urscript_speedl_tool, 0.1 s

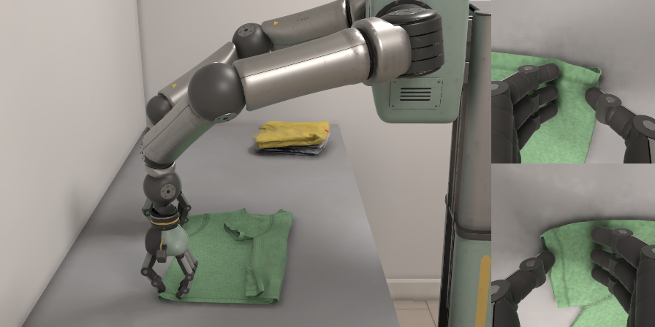R -227 742 1655, 2 100 0, 93 -2 37, 35, tips 0 -28 145, 23 26 146, 0 25 146, -23 26 146. L -183 741 1313, 1 100 1, -100 1 9, 26, tips 0 21 144, 23 -22 146, 0 -23 146, -23 -23 146. Base. Camera 763, -1 33 94, 100 3 0

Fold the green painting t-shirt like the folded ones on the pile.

speedl(in_tool([0.000, 0.000, 0.017, 0.00, 0.00, 0.00]), a=5) # right
rq_move(185) # right
set_thumb([0.000, 0.000, 0.000]) # right
set_index([0.000, 0.000, 0.000]) # right
set_middle([0.000, 0.000, 0.000]) # right
set_ring([0.000, 0.000, 0.000]) # right
speedl(in_tool([0.000, 0.001, 0.004, 0.00, 0.00, 0.00]), a=5) # left
rq_move(201) # left
set_thumb([0.000, 0.000, 0.000]) # left
set_index([0.000, 0.000, 0.000]) # left
set_middle([0.000, 0.000, 0.000]) # left
set_ring([0.000, 0.000, 0.000]) # left
set_base([0.000, 0.000, 0.00])
